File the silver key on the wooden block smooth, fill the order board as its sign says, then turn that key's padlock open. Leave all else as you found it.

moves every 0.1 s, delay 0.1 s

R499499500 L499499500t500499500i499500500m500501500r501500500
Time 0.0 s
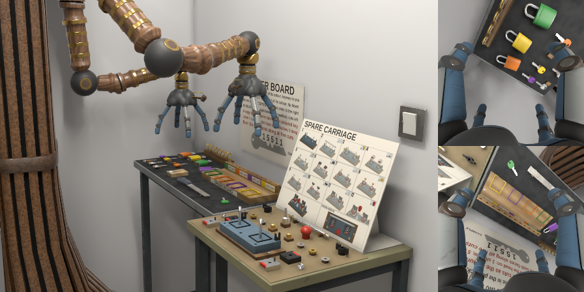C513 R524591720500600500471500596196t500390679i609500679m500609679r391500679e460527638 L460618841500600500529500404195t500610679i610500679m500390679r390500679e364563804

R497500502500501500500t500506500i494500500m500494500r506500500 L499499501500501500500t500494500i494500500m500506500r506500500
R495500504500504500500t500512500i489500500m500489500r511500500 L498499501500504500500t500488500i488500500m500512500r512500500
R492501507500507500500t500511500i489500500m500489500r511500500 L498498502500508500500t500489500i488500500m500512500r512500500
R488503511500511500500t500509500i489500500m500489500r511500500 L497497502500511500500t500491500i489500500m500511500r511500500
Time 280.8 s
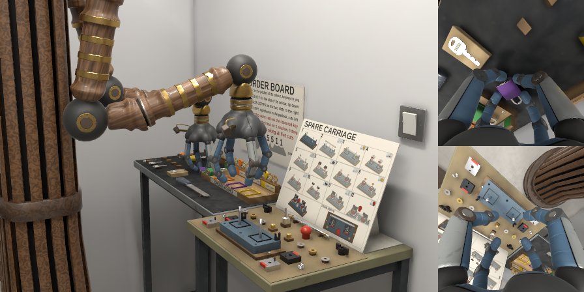C513 R515603609500600500462500592078t500451679i549500679m500548679r452500679e418560582 L484644780500600500458501591043t500518679i525500679m500455678r454500679e405560712

Lt500500499i495500500
Li495500500
Lt500501499i495500500
Lt500494498i494499497m500505499r507500498
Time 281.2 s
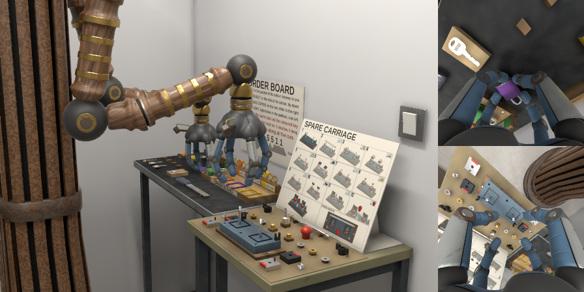C513 R514603609500600500462500592078t500451679i549500679m500548679r452500679e418560582 L483644780500600500457501591044t500518679i522501680m500454679r454500679e405560712

Lt500486494i483499490m500517495r519500494
Lt500480489i474499482m500527489r529500488
Lt500480488i472500481m500530487r530500487
Lt500482489i473500482
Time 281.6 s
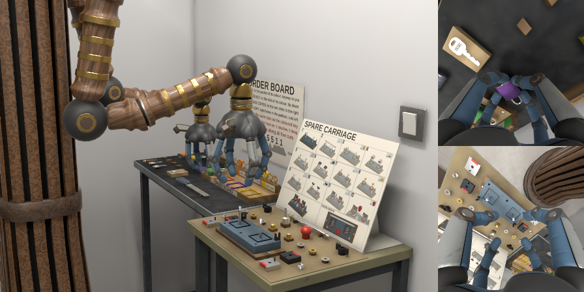C513 R514603609500600500462500592078t500451679i549500679m500548679r452500679e418560582 L483644780500600499458501591039t500514678i520500678m499455678r457500679e405560712

Lm501529488r529499487
Li474501483
Lr529498487
L499499500
L498497501
L496496503501499500500t500485491i477500486m501527489r525498489
L493496507t500488494i482500490m501521492r520498492
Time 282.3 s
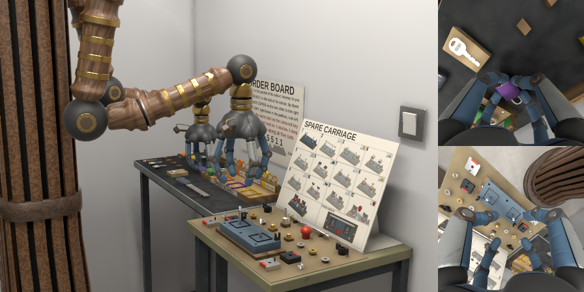C513 R515603609500600500462500592078t500451679i549500679m500548679r452500679e418560582 L483644781500600500457500591038t500514677i519500678m500456678r457500678e405560712

L492499507500500499500t500489494m500521492
L495500504t500488493i481501488m499523491r522498491
L498500501t500486491i478501486m499526489r525498489
Lt500484490i475500484m499528488r527498488
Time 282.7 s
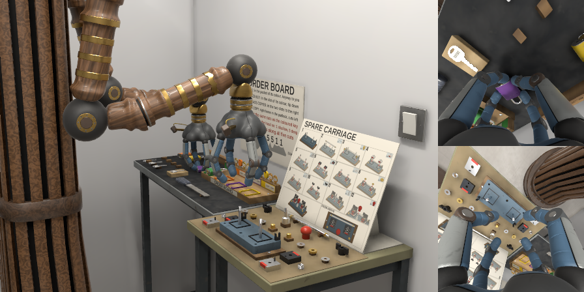C513 R514603609500600500462500592078t500451679i549500679m500548679r452500679e417560582 L481644783501600500457501590038t500514678i520500678m501456678r457499678e404560712

Lt500483490i474500484m498530487r529498487
hold
hold
L500500500t500492496i486500493m499516495r515499495
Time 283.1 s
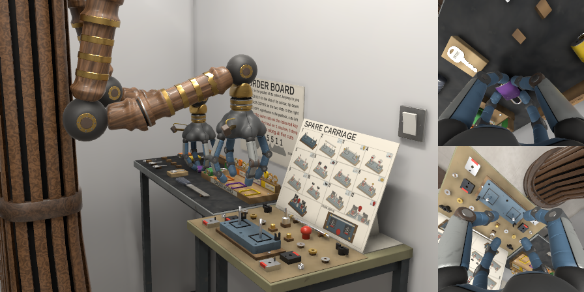C513 R515603609500600500462500592078t500451679i549500679m500548679r452500679e417560582 L481644783501600500457501590038t500513677i520500678m501456678r457499678e404560713

Lt500501500i499500500m500501500r501500500
Li501500500m500499500r499500500
L499500499t500501499i501500499m500498500r498500500
Lt500501499i501500499m500498500r498500500
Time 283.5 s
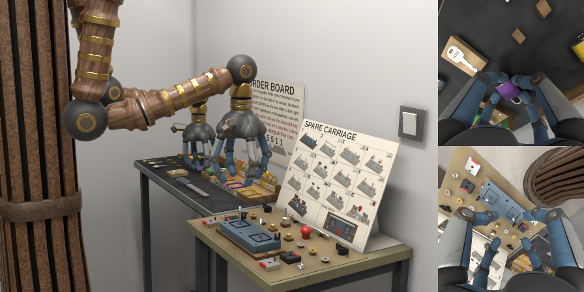C513 R514603609500600500462500592078t500451679i549500679m500548679r452500679e418560582 L481644783501600500457501590042t500515678i522500679m502453678r455499679e405560713

Lt500502500i502500500m500498500r498500500
Lt500513500i514500500m499491500r492500500
Lt500522500i520500500m499486500r487501500
Lt500524500i523500500m499482500r483501500
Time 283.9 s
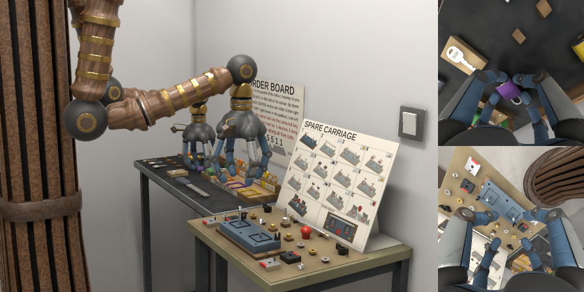C513 R515603609500600500462500592078t500451679i549500679m500548679r452500679e417560582 L481644783501600500457501590061t500527678i532500678m501446679r448499679e405560713

Lt500522501i518500501m499486500r485501500
Lt500514501m499493500r492500500
Lt500508501m499499500r498500500
Li502500500r502500500
